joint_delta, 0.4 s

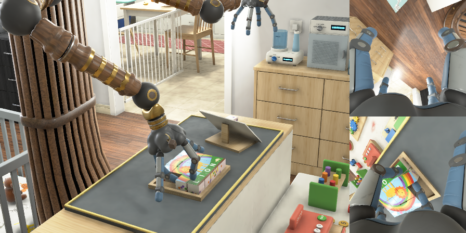R joints 66 92 -130 106 57 -35 -114, 660 -433 67, 37 5 -93, -92 12 -36, 46, tips 0 -33 179, 143 0 160, 0 33 179, -144 0 159. L joints 14 65 60 81 -58 -112 9, 575 755 290, 0 0 -100, 0 -100 0, 195, tips 0 110 179, 110 0 179, 0 -110 179, -110 0 179. Torso joints 469. Base. Camera 1180 -1656 801, -38 85 -37, 92 39 -4

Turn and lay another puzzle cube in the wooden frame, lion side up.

R497499501496503501499499t500500500i503500498m500500501r497500497 B500500500
